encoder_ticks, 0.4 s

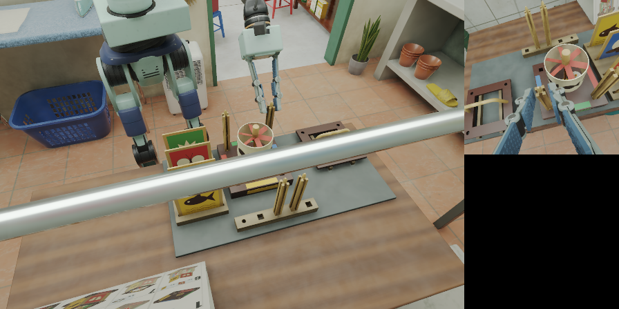R joints -83 50 -51 122 -11 -2 -107, 521 225 972, 66 -12 -74, -18 -98 0, 26. Torso joints 443. Camera 978 -85 1434, -58 26 -77, 42 91 -1
1103,2622,1463,3439,1924,2022,834,26,443

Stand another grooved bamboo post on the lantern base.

1087,2579,1443,3444,1906,2054,824,26,443
